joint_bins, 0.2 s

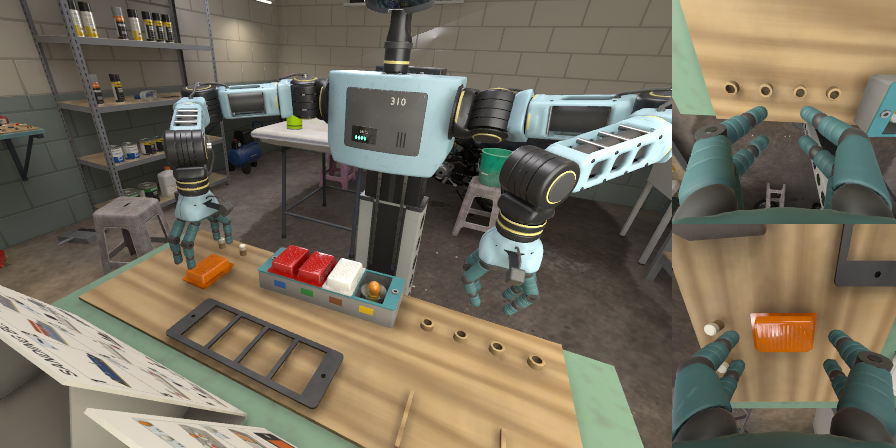R joints 82 61 -91 105 -96 83 -136, 465 -267 83, 0 0 -100, 100 1 0, 93, tips 19 -55 131, 19 55 132, -19 54 131, -19 -55 132. L joints 117 73 -125 119 -83 84 -45, 382 307 119, -12 0 -99, 5 -100 0, 33, tips 19 25 131, 19 -25 131, -19 -25 131, -19 25 131. Torso joints 726. Base. Camera 878 236 464, -81 -37 -47, -43 90 4

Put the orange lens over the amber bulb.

122 125 125 125 122 121 129 213 128 128 128 128 128 128 128 128 128 128 128 128 128 128 128 128 128 128 128 77 128 128 128 128 128 128 128 128 128 128 128 128 128 128 128 128
